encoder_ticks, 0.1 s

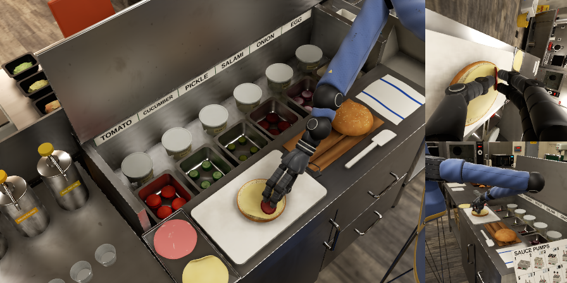R joints 82 56 -115 133 -12 -19 72, 571 -22 176, 29 74 -61, 22 57 79, 2, tips 0 -14 177, 15 11 178, -15 11 178. Torso joints 783. Base. Camera 379 702 1369, 30 -57 -77, -92 -39 -7
2977,2686,739,3563,1908,1836,2869,2,0,-14,177,15,11,178,-15,11,178,783,0,0,2048

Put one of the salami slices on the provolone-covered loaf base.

2980,2684,741,3565,1904,1834,2875,7,0,-17,177,15,13,178,-15,14,178,783,0,0,2048
